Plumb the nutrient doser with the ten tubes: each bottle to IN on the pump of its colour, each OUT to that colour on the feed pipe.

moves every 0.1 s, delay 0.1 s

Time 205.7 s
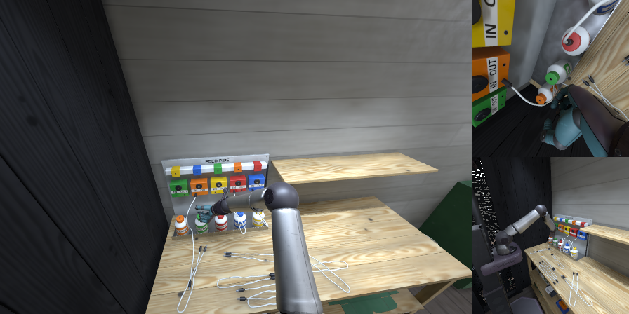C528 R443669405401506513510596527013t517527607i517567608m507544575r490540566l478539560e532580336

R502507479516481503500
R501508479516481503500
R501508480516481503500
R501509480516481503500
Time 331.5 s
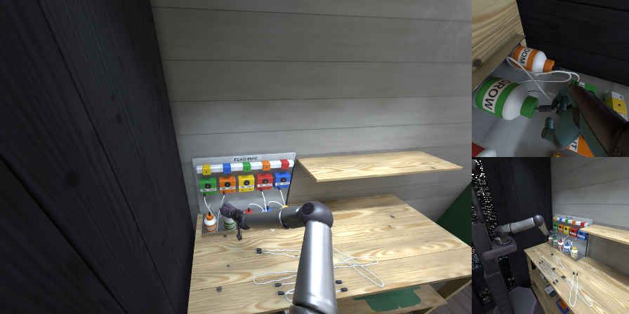C528 R488686427513547587401500514007t517531606i518562607m506544576r490540566l479539560e564602338

Rt500504500
Rt500503500
hold
Rt500498500i500499500
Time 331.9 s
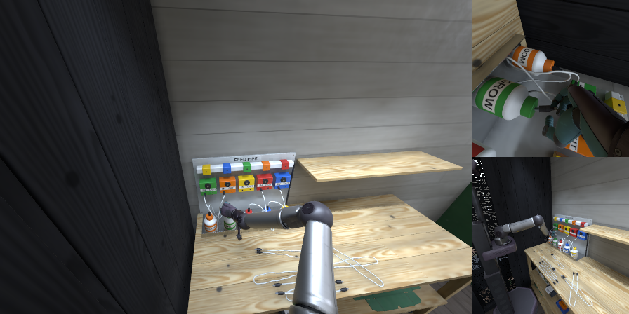C528 R488686427513547587401500514003t517535607i518563608m506543575r490540566l479539560e564602338

Rt501504496i502492496m500500498r500500498l500501499
Rt502514490i503483490m500500497r500500497l501500497
Rt503524483i505476482m500500497
Rt503522485i504477483m500500497r500500497l501500497
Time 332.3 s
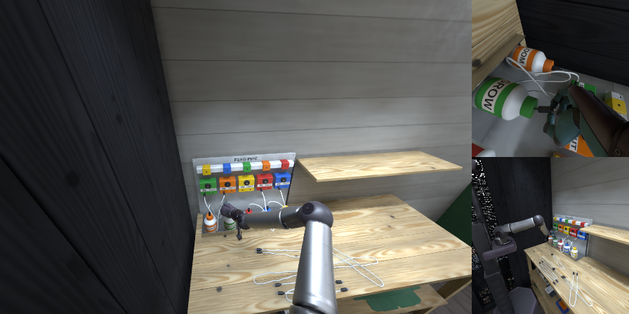C528 R488685427513547587401500514000t518542602i521555604m506543571r490540564l479539558e564602338

Rt504519488i502481488m500500497r500500497l501500497
Ri504481487m500500497
Rt501497504i499504503m500500505r500500504l500500504
Rt501501503
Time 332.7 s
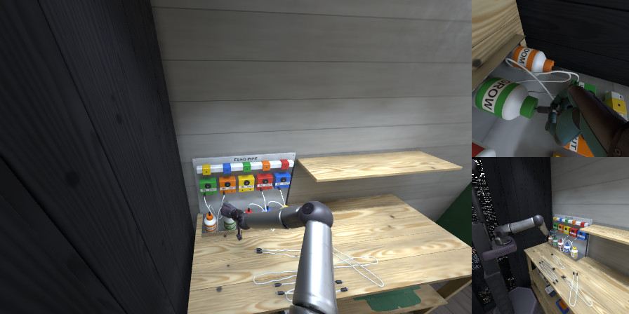C528 R488685427513547587401500514000t516543603i519553606m506543568r491540561l480539555e564602338

hold
Rt501503502
Rt501504500
Rt501507495i501492496r500500499l500500499
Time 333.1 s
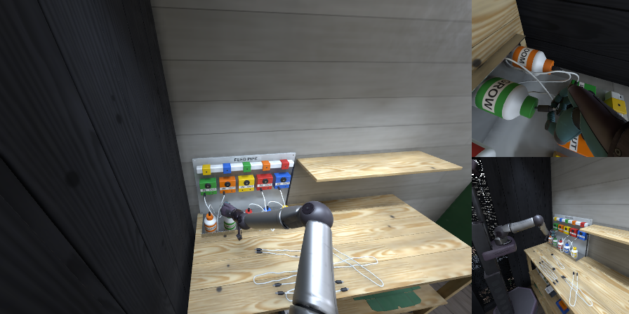C528 R488685427513547587401500514000t517544607i519557608m506543574r491540566l479539560e564602338

Rt504517486i504482488m500500497r500500497l500500497
Rt506525477i506475480
Ri506476480m500500497r500500497
Ri506476481m500500497r500500497l501501497
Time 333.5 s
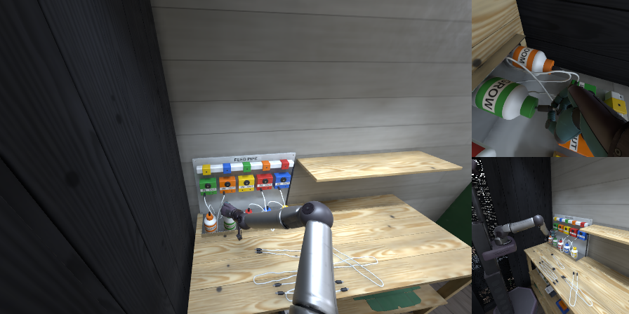C528 R488685427513547587401500514000t517546606i519555607m506543571r491540563l479539557e564602338

Rm500500497
Rt506525477m500500497r499500497
Rm500500497r499500497l500500498
Rm500500497l500500498
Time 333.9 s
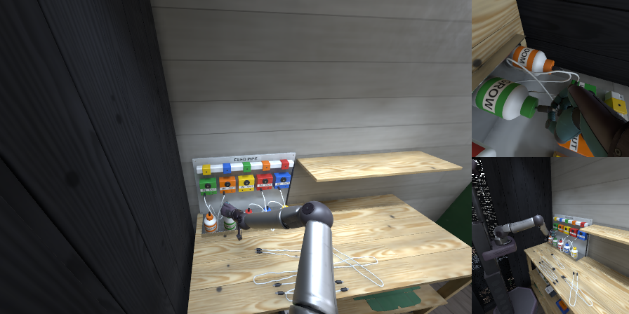C528 R488686427513547587401500514000t517546606i519555607m506544567r490540560l479540555e564602338

Ri506475480m500500497r500501497l500500498
Rt506525477m500501498l500501498
Rm500501498
Rm500501499r500501499l500501499
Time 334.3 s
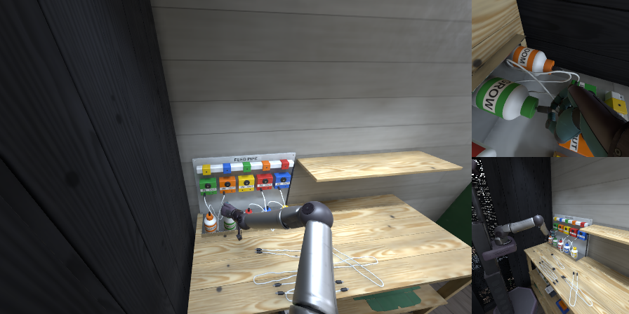C528 R488686427513547587401500514000t517546606i519555607m506544563r490541557l479541552e564602338

Rr500501499l500501499
hold
R501499500r500502499
R502499501
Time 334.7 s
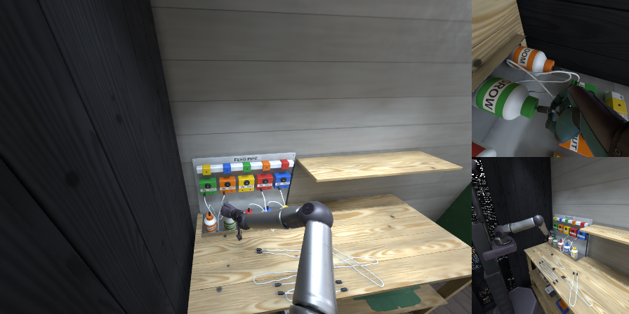C528 R488686427513547587401500514000t517546606i519555607m506545563r490542556l478542551e564602338

hold
R501499500
Rr499500500
hold
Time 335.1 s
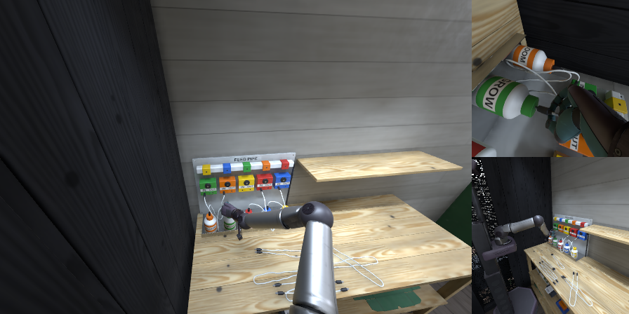C528 R488686428513547587401500514000t517546606i519555607m506545563r490543556l478542551e564603338

hold
hold
hold
hold
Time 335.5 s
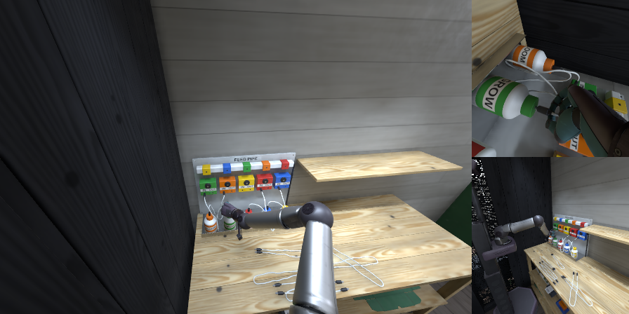C528 R488686428513547587401500514000t517546606i519555607m506545563r490543556l478542551e564603338

R500499500
R500499501
R500499502
R500500503
